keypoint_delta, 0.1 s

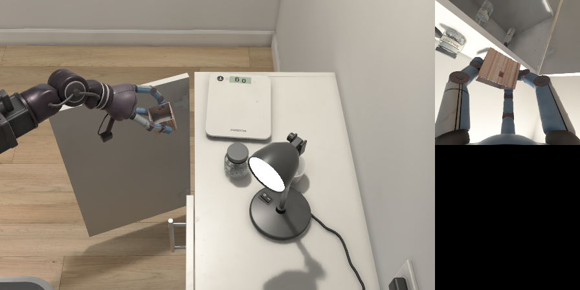R -111 1039 855, 73 63 27, -33 -2 94, 44, tips 0 -57 153, 13 11 147, -14 10 148. Camera 1474, 3 81 59, 100 -3 0

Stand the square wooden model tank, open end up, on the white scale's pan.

R518500507495500518503500490t500514500i497492497m502492498
